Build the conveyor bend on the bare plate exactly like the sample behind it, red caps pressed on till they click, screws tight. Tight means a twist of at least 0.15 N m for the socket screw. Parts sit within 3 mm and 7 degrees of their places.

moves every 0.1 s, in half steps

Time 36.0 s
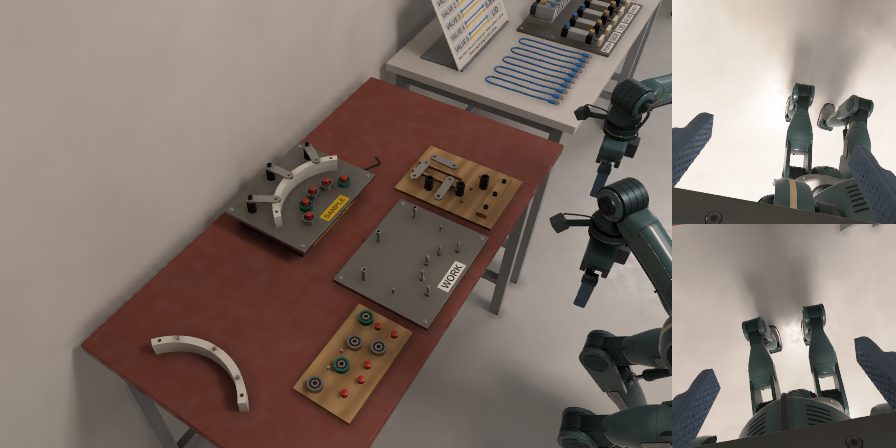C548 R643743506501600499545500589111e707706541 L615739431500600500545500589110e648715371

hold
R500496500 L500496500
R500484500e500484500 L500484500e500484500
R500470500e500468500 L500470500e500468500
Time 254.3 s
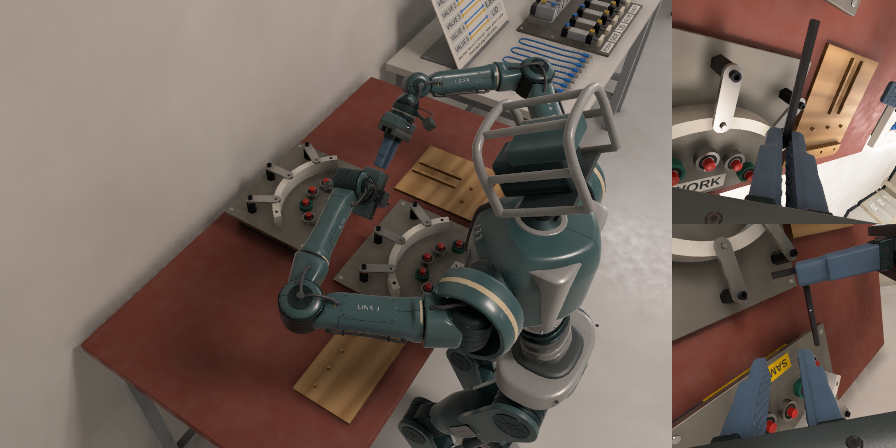C548 R521764540459571443458430443024e616727581 L522771516536578551535438570005e480742416

R447502427e436476484 L479492476522514499500
R458500443 L491496490511506499500
R469500460
R484500480 L502500501
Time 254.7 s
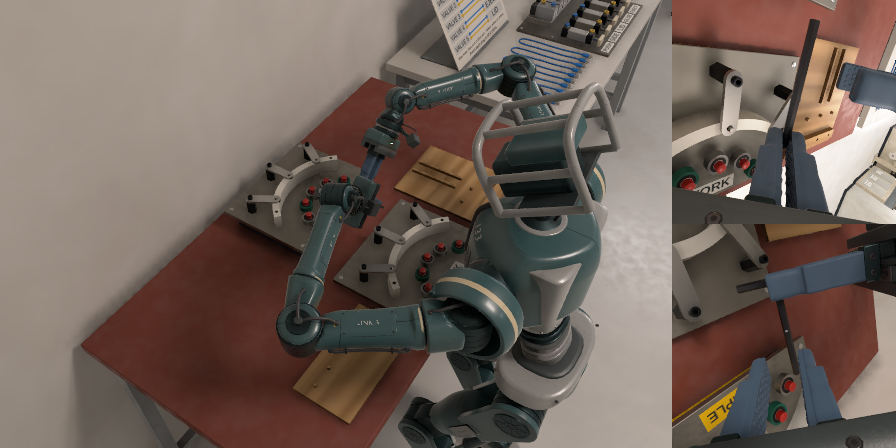C548 R511765526459571443458430443024e604724578 L518769512541570559540428557005e480746409

hold
hold
hold
R494512492498500499500
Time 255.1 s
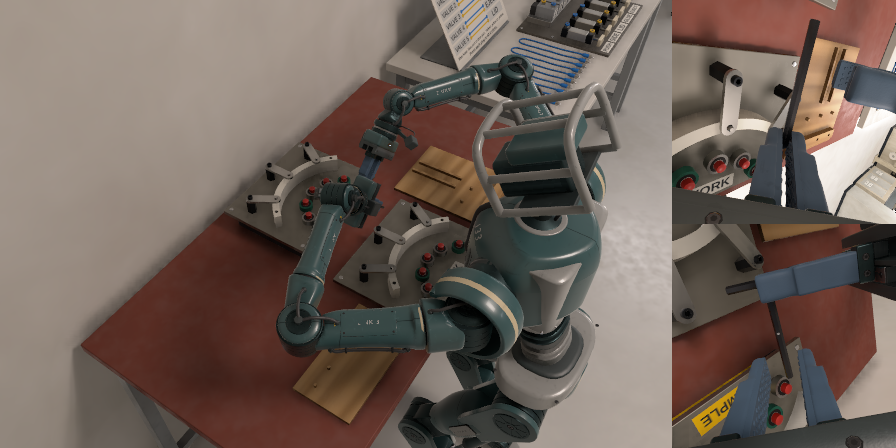C548 R509765524459571443458429443024e603723577 L518769512541570558540429558005e480746409

R487524481496498499500
R486526478
R489522483
R495512490
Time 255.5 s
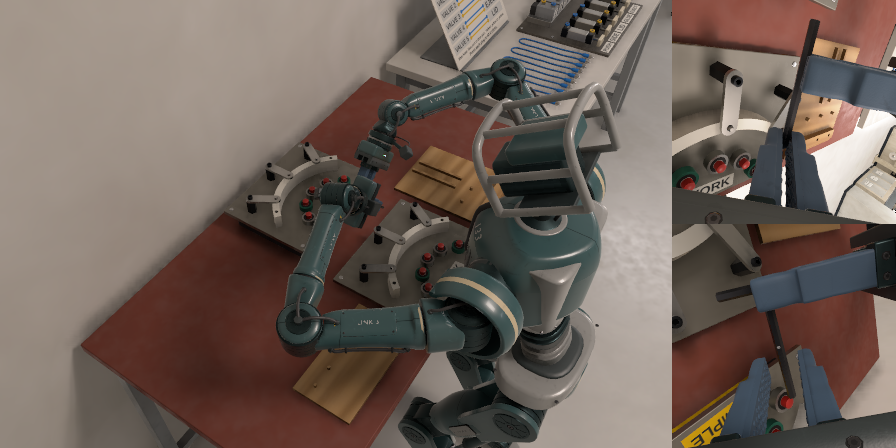C548 R507770520460570441458429444024e599725577 L518769512541570558540429558005e479746409

R497504497
hold
hold
R500500500501500498476
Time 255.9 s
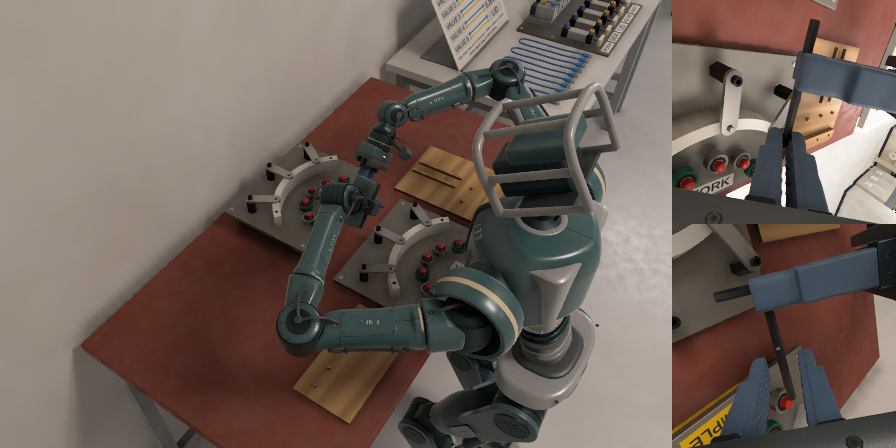C548 R506770520460570441458429444024e599726577 L518769512541570558540429558005e480746409

hold
R500500500500500500500
hold
hold
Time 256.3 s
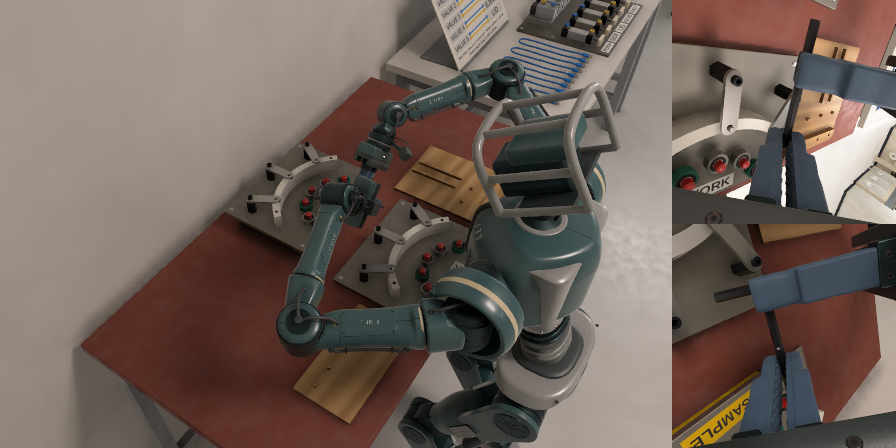C548 R506770520460571441458429443006e599725576 L518769512541570558540429558005e480746409

hold
hold
hold
L500500500500500500519
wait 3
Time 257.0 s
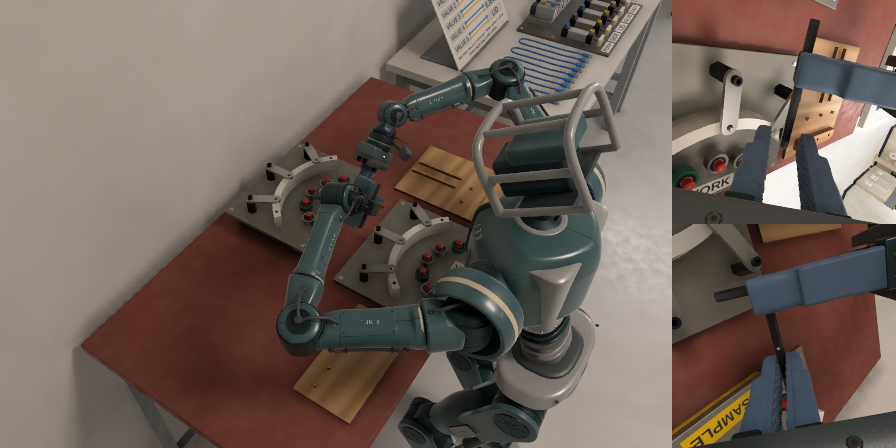C548 R506770520460571441458429444006e599725576 L518769512541570558540429558024e479746409

hold
hold
L494492494
L486478480
L477468461500500500503
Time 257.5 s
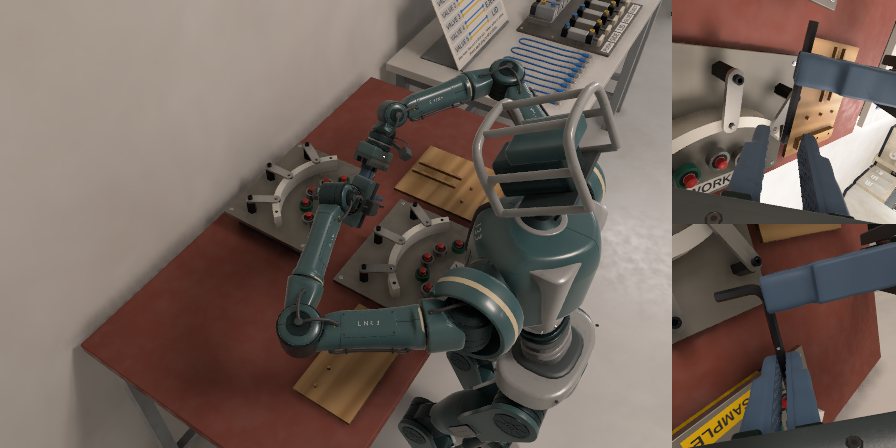C548 R506770520460570441458429444006e599725577 L517768511541570558540429558024e480745407

L470468439e506488439
R508500509 L467476423500502500505e511494419
R522500529 L466490413e518502409
R532502555506492502500 L470500409500500500506e527506408
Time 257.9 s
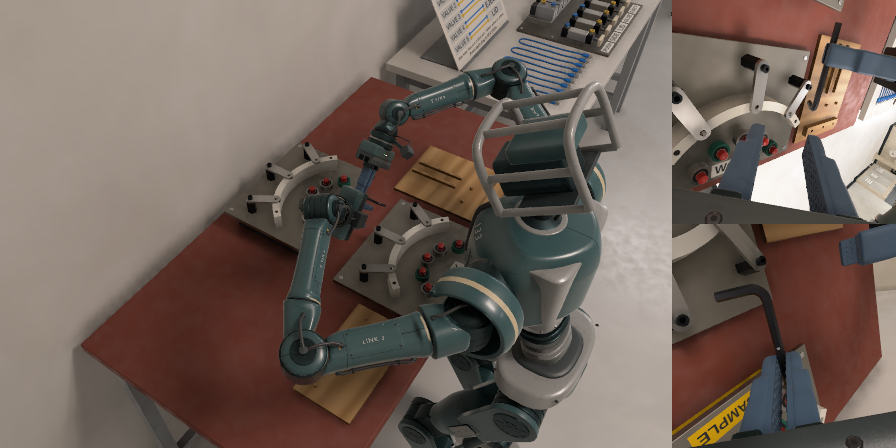C548 R508770523460571441457429444006e601726578 L510762494541570558540428557032e483744390

R532506581513480506500 L469500411e533504410
R523512594520468509500 L469500411500500500504e539502416
R509518603530456510500 L470502414e542500421
R500522606539448509500 L473502423498502499503
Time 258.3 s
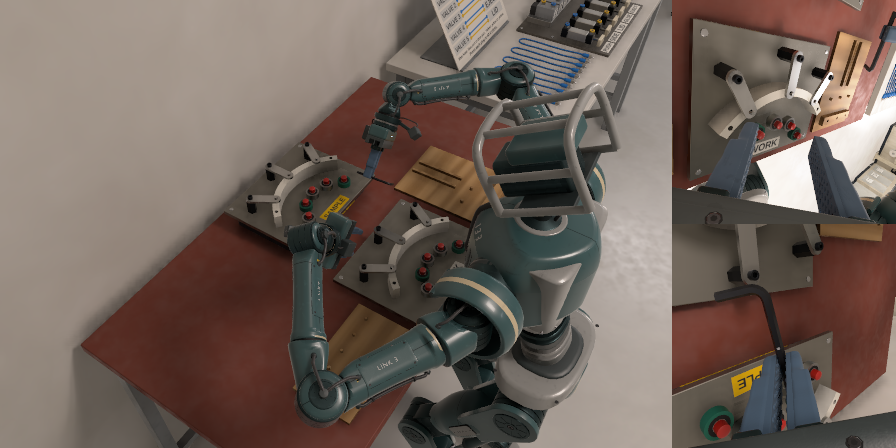C548 R514772540467575443473435429006e605730579 L504761477541570559540428557042e491745371

R496522606542444506500 L481502443
R494524610546444503500 L489500465
R495524613549448500500 L494500485
R496526611550452496500
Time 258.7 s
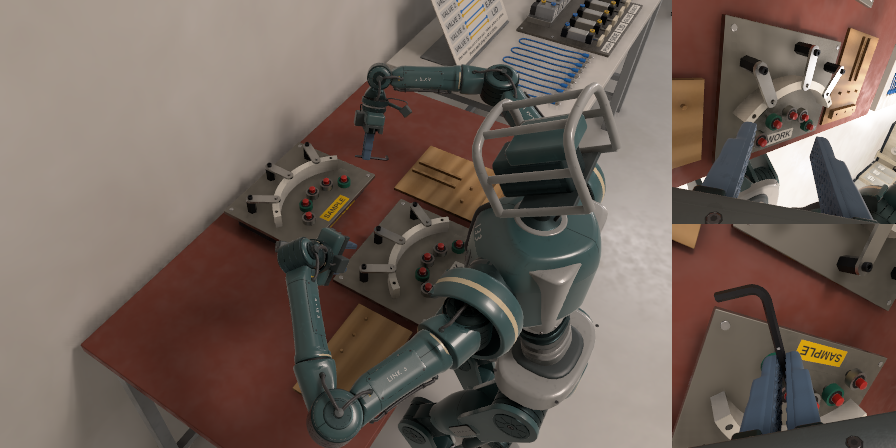C548 R513778566486592462514464408006e595729576 L501761466541570558540428557045e496745364

R496528611551452492500e444486472
R495542602547458491500e451496475
R494562585541466493500e461514485
R495586559530478493500e473530491
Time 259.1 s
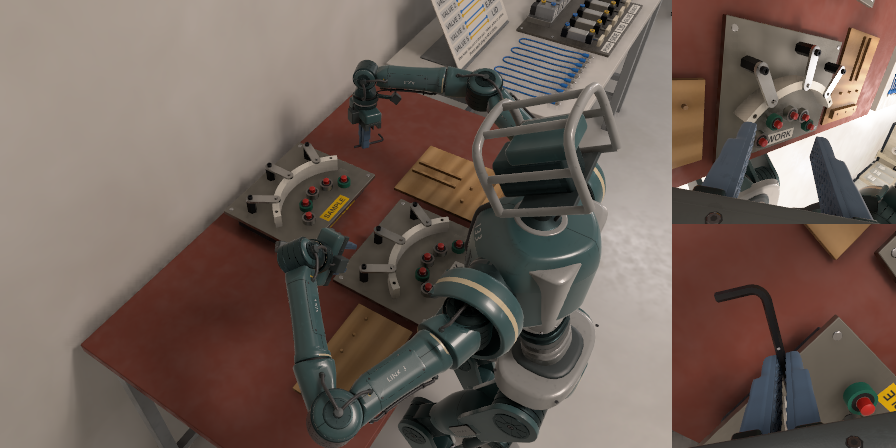C548 R513787588500600492543493410006e585730571 L501762466541570558540429557045e496744365

R496596530516490497500
R499598510
R499588504
R497568501502500501500
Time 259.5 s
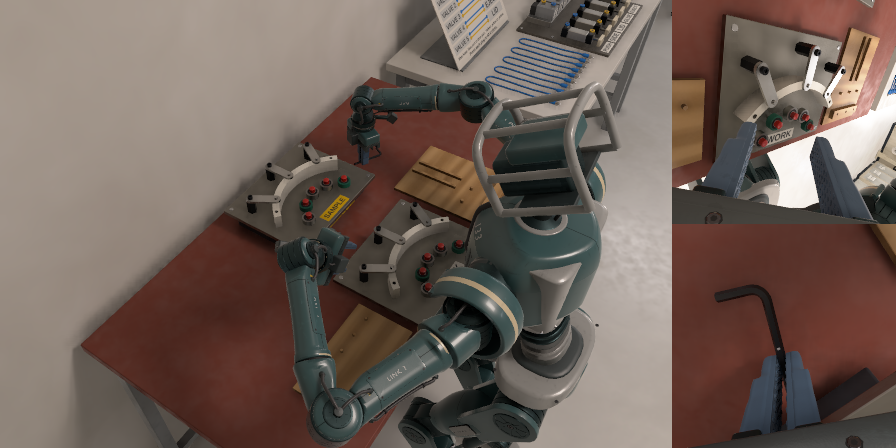C548 R513808592502600499547498411006e582739571 L501762466541570558540429557045e496744365

R498546499
R499526497
hold
R500502500
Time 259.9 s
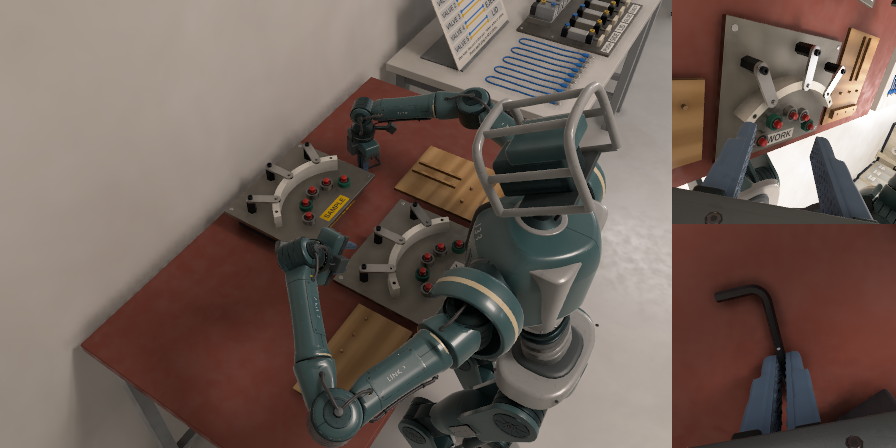C548 R513815592502600499547499412006e581742571 L501762466541570558540429557045e496744365

hold
hold
R500500500500500500518
hold
hold
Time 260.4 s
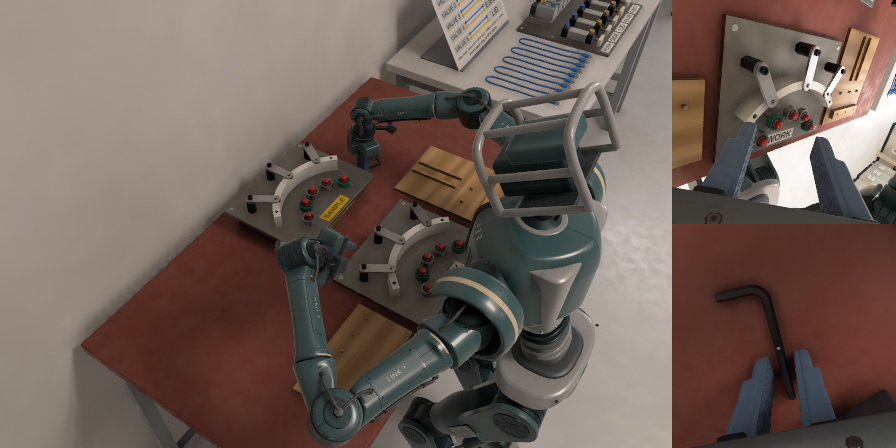C548 R513815592501600499547499412024e582742571 L501762466541570558540429557045e496744364

hold
hold
hold
R500488500
R500464500
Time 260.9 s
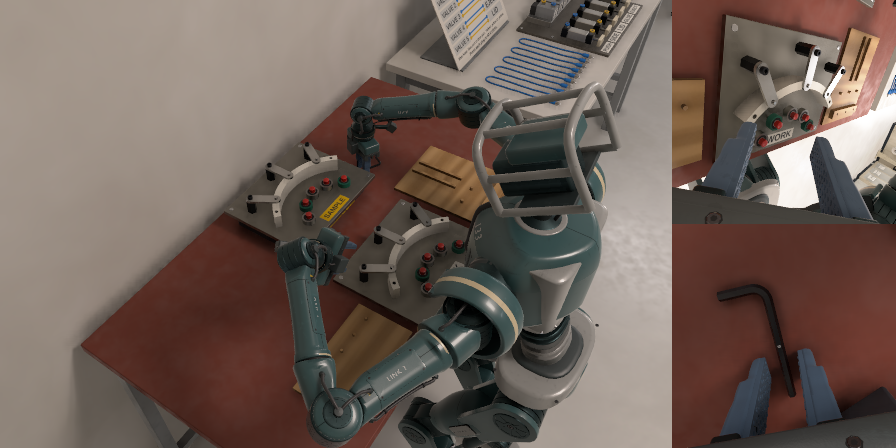C548 R513813592502600500547499412024e582742571 L501762466541570558540429557045e496744364

R505438498
R513418492
R525408483
R539412473
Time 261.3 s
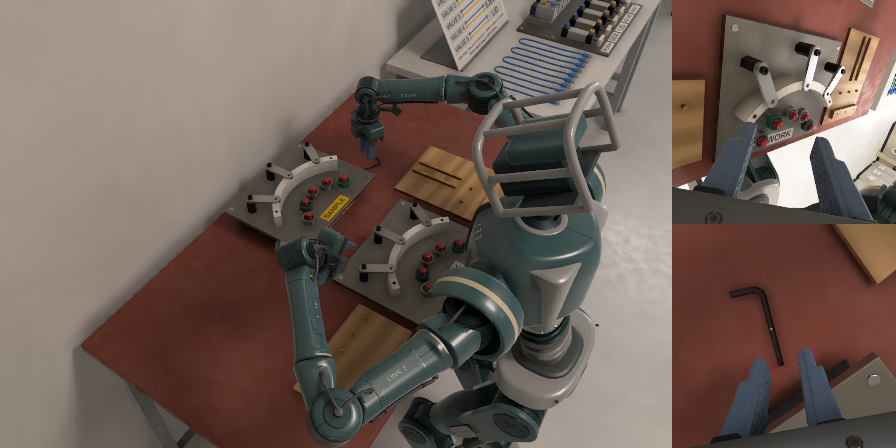C548 R516795589501600500547499412024e587733573 L501762466541570558540429557045e496744365

R543428472
R535448478e537464508
R520470486
R509488492
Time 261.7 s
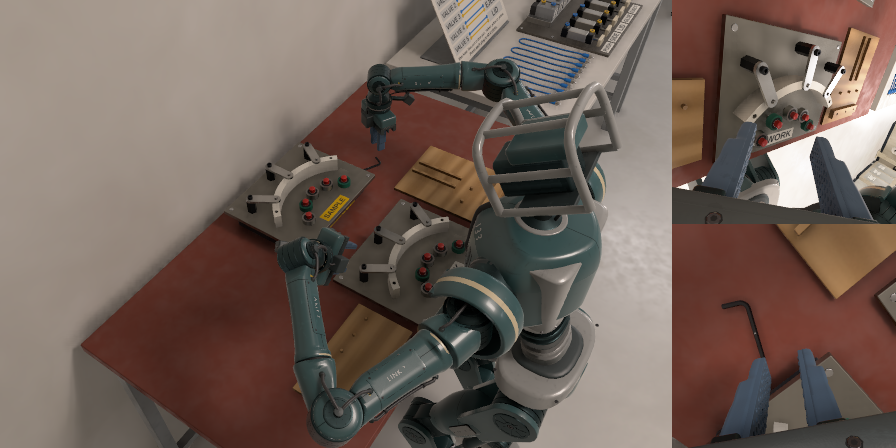C548 R523785585501600500547499412024e596725575 L501762466541570558540429557045e496744365

hold
hold
hold
hold
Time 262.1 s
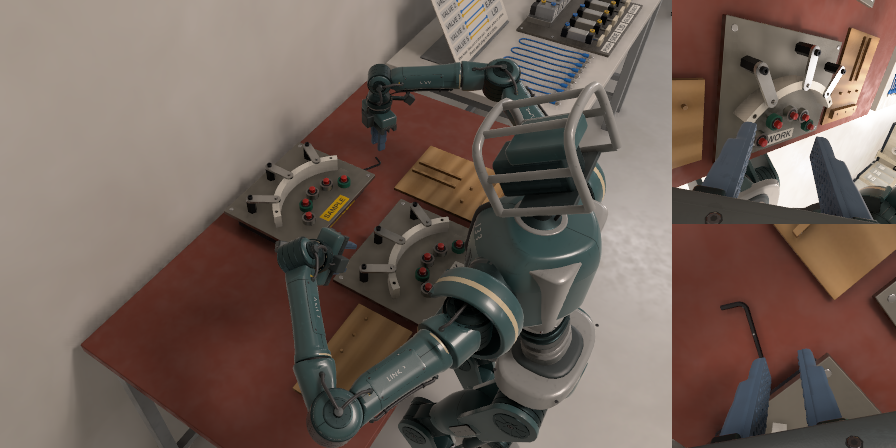C548 R523785585501600499547499412024e596725575 L501762466541570558540429557045e496744365

hold
hold
hold
hold
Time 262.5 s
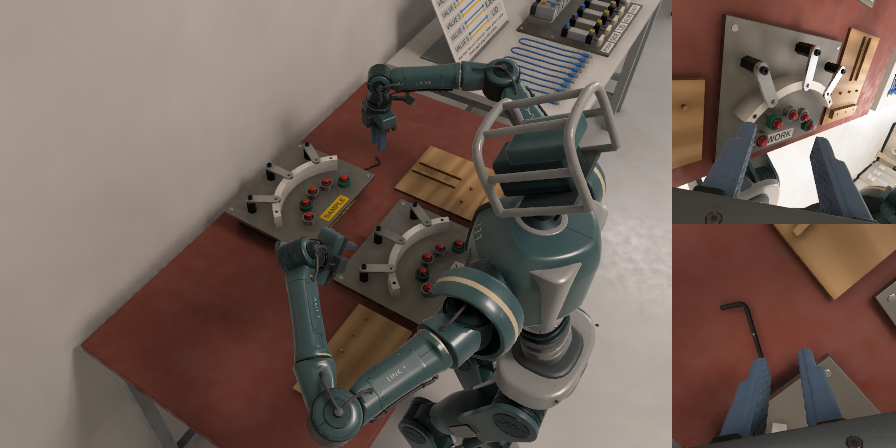C548 R523785585501600499547499412024e596725575 L501762466541570558540429557045e496744364

done
